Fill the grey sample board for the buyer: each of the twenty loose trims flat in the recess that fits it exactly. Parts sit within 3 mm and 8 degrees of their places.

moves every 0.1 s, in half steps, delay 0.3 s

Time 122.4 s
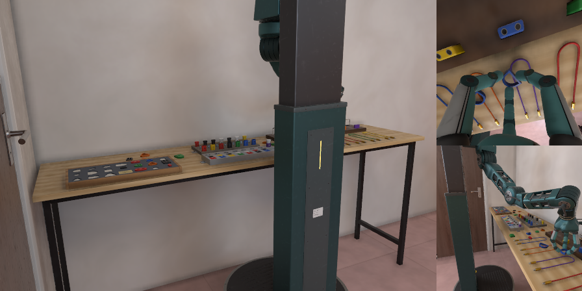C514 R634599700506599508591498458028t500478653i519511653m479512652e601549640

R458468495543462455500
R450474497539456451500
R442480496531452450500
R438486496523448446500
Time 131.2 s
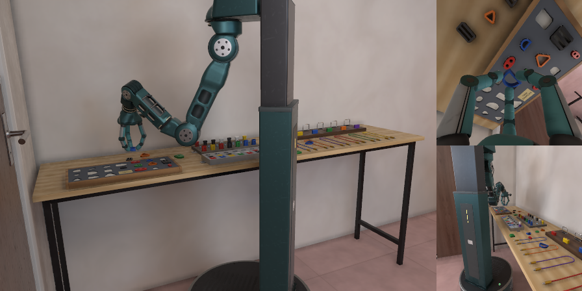C514 R411587598500600500550500413028t500478653i519511653m479512652e471571577

hold
hold
hold
R479500491500496500500
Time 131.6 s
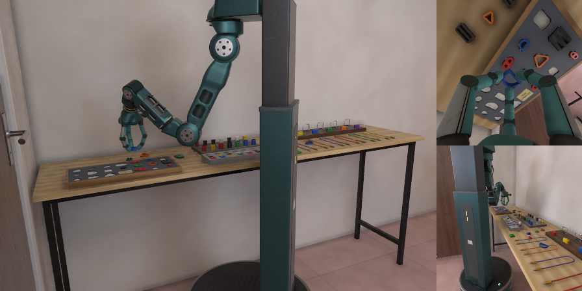C514 R411587598500600500550500413028t500478653i519511653m479512652e471571577

R453500483500492500500
R424500473500488500500
R404500466500486500500
R391500459500486500500
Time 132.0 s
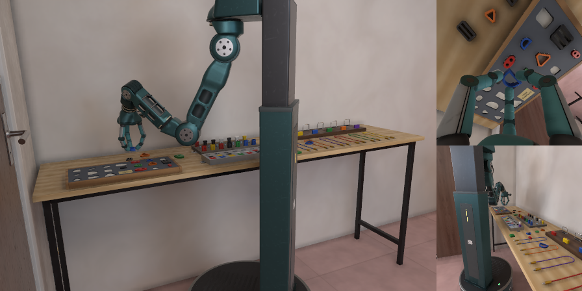C514 R407587597500600500552500414028t500478653i519511653m479512652e468570577

R385498457500486502500
R383498457500486502500
R385502457500488502500
R393510461500490502500
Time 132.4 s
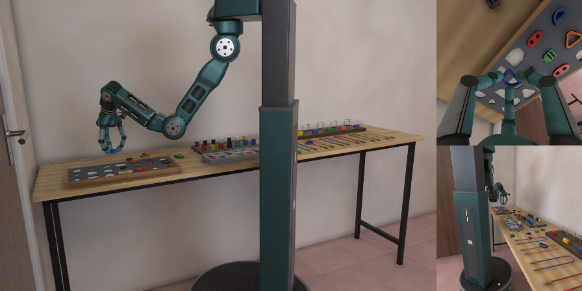C514 R386587589501600500560500420028t500478653i519511653m479512652e454561574

R406520466500492502500
R432530476500494502500
R459536485
R484528495
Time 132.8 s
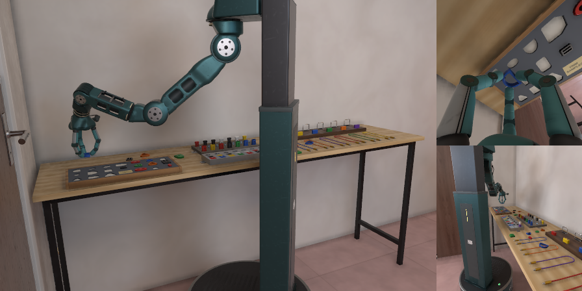C514 R364589581501600500566499425028t500478653i519511653m479512652e439545570

hold
hold
hold
R498516500500496502500
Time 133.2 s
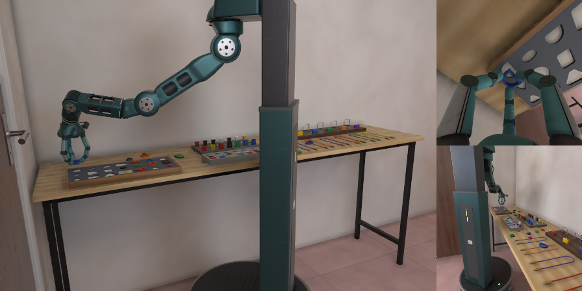C514 R359594579501600500567500426028t500478653i519511653m479512652e436540569

R496532500498494500500
R498534500
R498522500
R500514500
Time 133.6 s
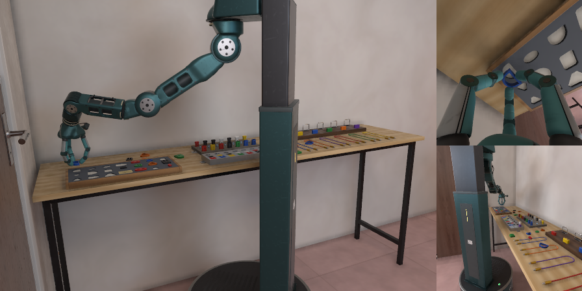C514 R358598579500600500569500427028t500478653i519511653m479512652e436541570

R500508500
R500504500
hold
hold
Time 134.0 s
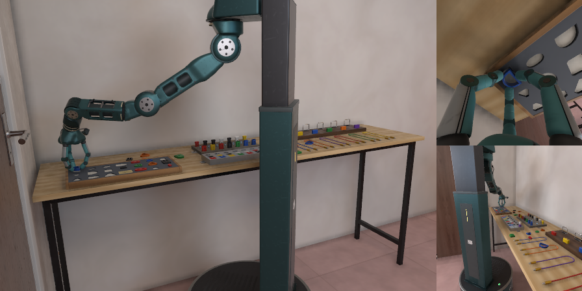C514 R358601579500600500569499428028t500478653i519511653m479512652e436540570

Rt500501499i498500499
Rt500501500i499500500m501500500
Rt500499500i501500500m499500500
Ri501501500m499501500
Rt500498500i502501500m498501500
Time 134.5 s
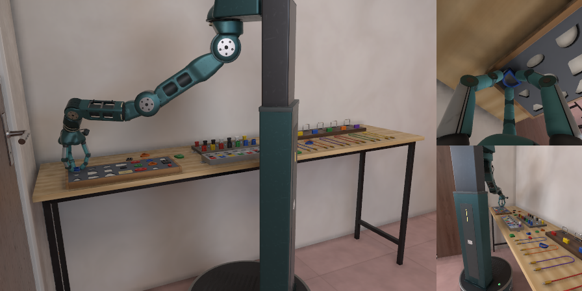C514 R358601579500600500569499427029t500478652i519511652m479512652e436540570

Rt500497500i503501500m497502500
Rt500497500m498501500
Rm500500499
R500496502m501499500
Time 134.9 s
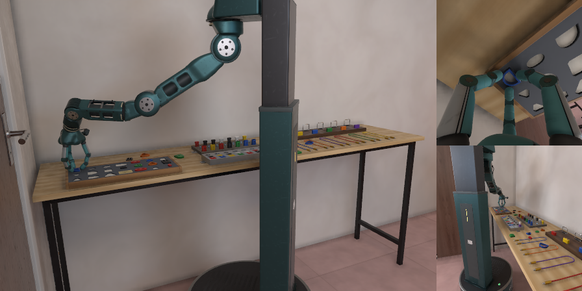C514 R358601579500600500569499427033t500476653i521512653m477513653e436540570

R506482506t500499500
R517468513500502500500
R544466531500506502500
R573474551500510500500
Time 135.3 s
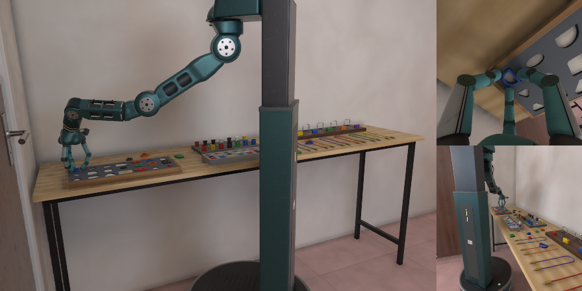C514 R358600579500600500569500427035t500474653i522513653m477513652e436541570

R597488568500514498500
R605496575500516498500
R609502579500518498500
R609502579502520498500
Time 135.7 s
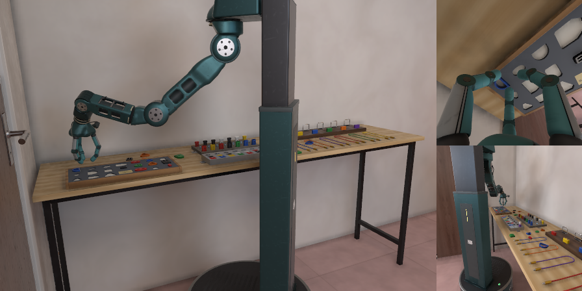C514 R371594588499600500564500423035t500474652i522513653m478513653e447554574

R609502577502522498500
R609502577500524498500
R609500579500526498500
R609502579500528498500
